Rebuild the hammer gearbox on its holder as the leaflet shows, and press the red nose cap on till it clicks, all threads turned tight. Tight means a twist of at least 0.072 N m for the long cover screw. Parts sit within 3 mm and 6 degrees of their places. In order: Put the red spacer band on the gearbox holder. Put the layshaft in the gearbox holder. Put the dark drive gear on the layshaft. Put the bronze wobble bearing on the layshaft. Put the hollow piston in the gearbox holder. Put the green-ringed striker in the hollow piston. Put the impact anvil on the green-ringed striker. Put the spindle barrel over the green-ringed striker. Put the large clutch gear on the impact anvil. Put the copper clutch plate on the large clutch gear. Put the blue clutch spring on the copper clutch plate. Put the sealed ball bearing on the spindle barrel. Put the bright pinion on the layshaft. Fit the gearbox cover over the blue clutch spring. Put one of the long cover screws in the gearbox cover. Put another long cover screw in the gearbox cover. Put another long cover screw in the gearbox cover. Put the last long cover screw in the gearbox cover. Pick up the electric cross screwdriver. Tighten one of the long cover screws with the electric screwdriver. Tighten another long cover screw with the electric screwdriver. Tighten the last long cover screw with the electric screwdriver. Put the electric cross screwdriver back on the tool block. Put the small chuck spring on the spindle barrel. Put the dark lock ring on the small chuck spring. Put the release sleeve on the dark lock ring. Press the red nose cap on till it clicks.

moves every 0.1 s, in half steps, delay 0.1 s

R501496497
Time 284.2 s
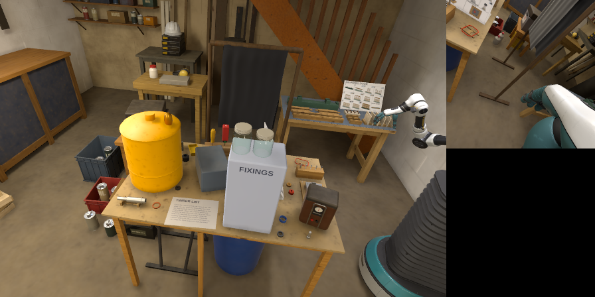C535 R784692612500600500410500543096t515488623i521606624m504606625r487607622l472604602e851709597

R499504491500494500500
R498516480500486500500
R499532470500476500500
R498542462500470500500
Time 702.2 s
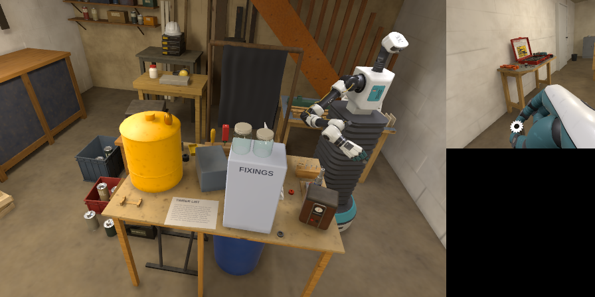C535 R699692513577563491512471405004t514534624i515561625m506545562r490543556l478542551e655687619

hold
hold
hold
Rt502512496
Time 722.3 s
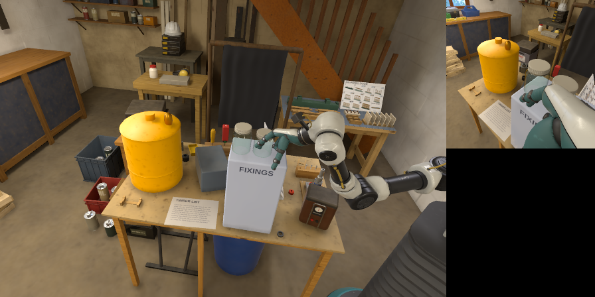C535 R540621415448584486472498596096t515488623i524605625m506606625r490540566l478539560e620644399

B517506489
B514505491
B511504493
B508503495
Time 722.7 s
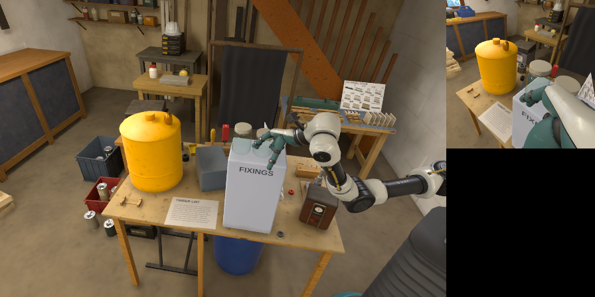C535 R537621414448584488475498597096t515488623i524605625m506606625r490540566l478539560e617644396

B505502497
hold
B503501498
B509502495
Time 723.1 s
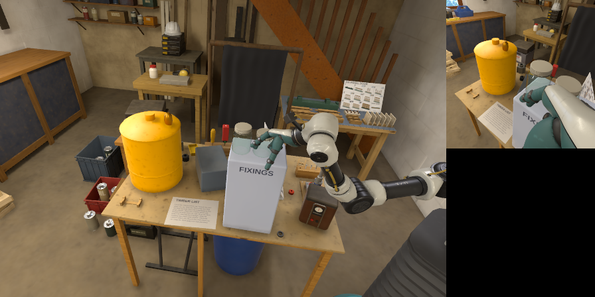C535 R536621414447584489476498597096t515488623i524605625m506606625r490540566l478539560e616644395

B516502490
B523503486
B529504483
B534505480
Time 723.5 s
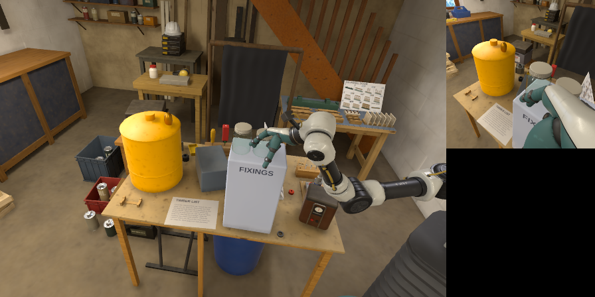C535 R533620416447584490479498598096t515488623i524605625m506606625r490540566l478539560e612644393

B539505478
B542506475
B544506473
B546506473
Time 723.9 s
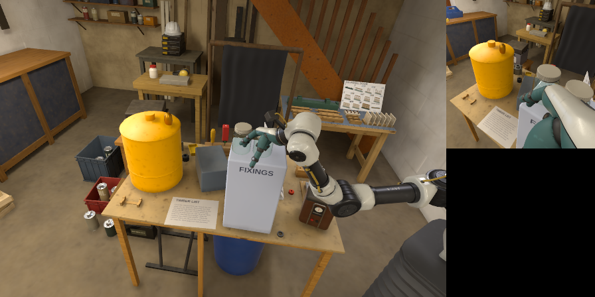C535 R523621417447584493485498599096t515488623i524605625m506606625r490540566l478539560e601644390

B546506473
B544506474
B542506475
B539505477
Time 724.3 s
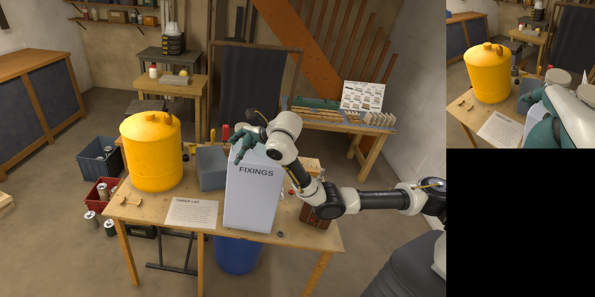C535 R512621420446584498493498600096t515488623i524605625m506606625r490540566l478539560e588644387

B535504479
B529504483
B524504486
B517503490
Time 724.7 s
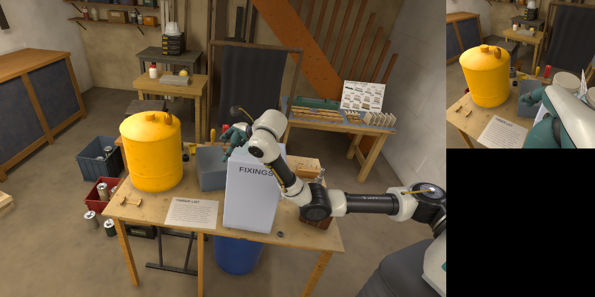C535 R504621424446584501500498600096t515488623i524605625m506606625r490540566l478539560e578644386

B510501494
hold
B502500499
B503500498
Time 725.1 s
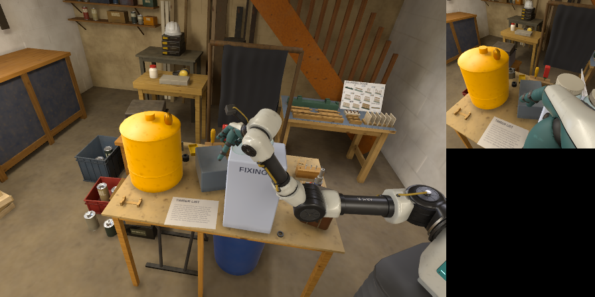C535 R502621425446584502502498600096t515488623i524605625m506606625r490540566l478539560e574645386

B506500496
B509500495
B512500493
B514500492
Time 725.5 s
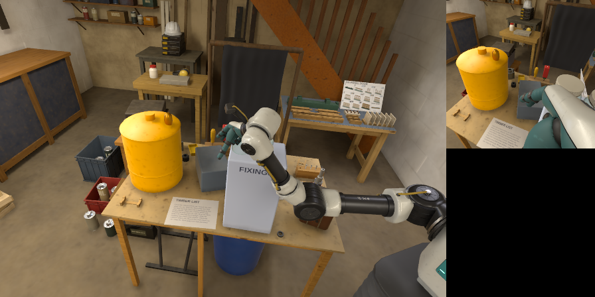C535 R501620426446584503503498600096t515488623i524605625m506606625r490540566l478539560e573644386

B516500491
B518500489
B521500488
B523499487
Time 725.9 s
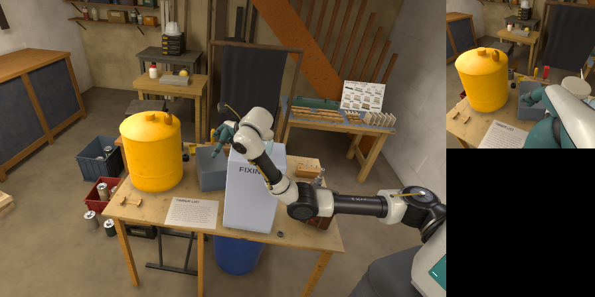C535 R497621428446584504505498600096t515488623i524605625m506606625r490540566l478539560e568644386

B526499485
B528500484
B530500483
B532499481
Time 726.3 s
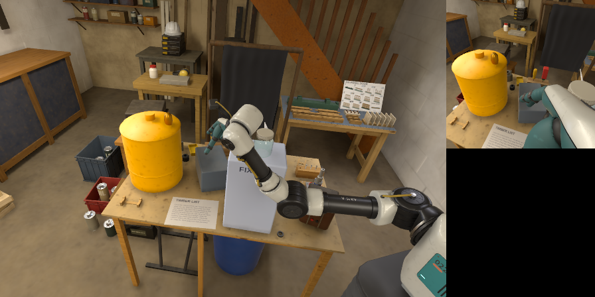C535 R491621433447584507510498600096t515488623i524605625m506606625r490540566l478539560e560644388

B534499480
B536499480
B537499479
B538499477
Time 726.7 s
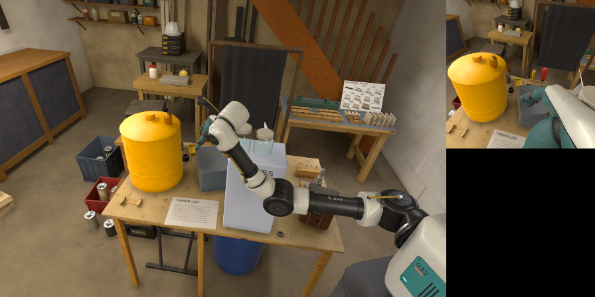C535 R483621439447584510515498599096t515488623i524605625m506606625r490540566l478539560e549644390

B540499476
B542499476
B544499475
B545499474
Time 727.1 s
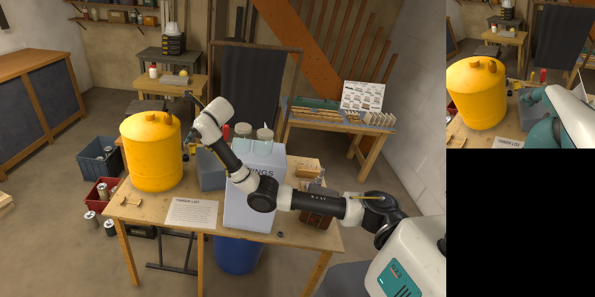C535 R475620447448584513522498597096t515488623i524605625m506606625r490540566l478539560e537644394

B546499474
B546499474
B547499473
B549498471
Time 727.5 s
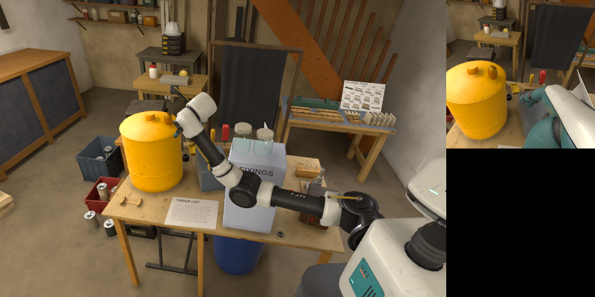C535 R465621456449584517530498595096t515488623i524605625m506606625r490540566l478539560e523644398

B549498471
B550498471
B550499471
B552499470
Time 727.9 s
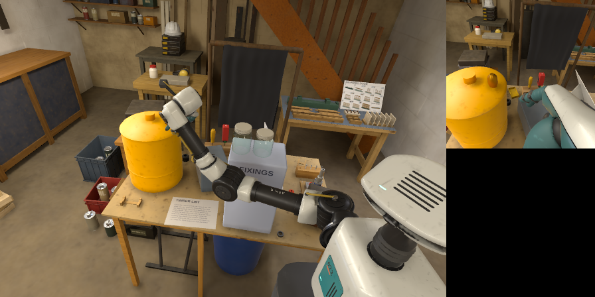C535 R456621468451584522538498592096t515488623i524605625m506606625r490540566l478539560e509644405

B551499471
B551498471
B551498471
B550498471
